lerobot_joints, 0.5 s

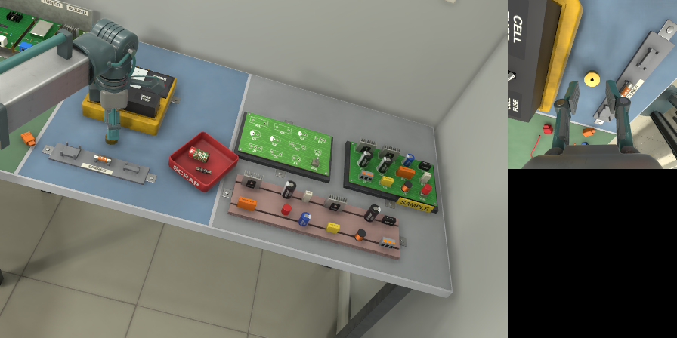R joints 19 84 168 168 0 -84 -135, 798 -256 54, 0 0 -100, -89 -45 0, 41. Torso joints 652. Camera 56 -510 895, 66 -7 -75, 16 -96 23
{"j1.pos": 18.9, "j2.pos": 84.2, "j3.pos": 167.8, "j4.pos": 167.8, "j5.pos": -0.1, "j6.pos": -84.4, "j7.pos": -135.5, "grip.pos": 43, "t1.pos": 651.7}

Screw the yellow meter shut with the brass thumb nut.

{"j1.pos": 18.8, "j2.pos": 81.9, "j3.pos": 168.6, "j4.pos": 168.6, "j5.pos": -0.2, "j6.pos": -81.7, "j7.pos": -134.0, "grip.pos": 43, "t1.pos": 651.7}
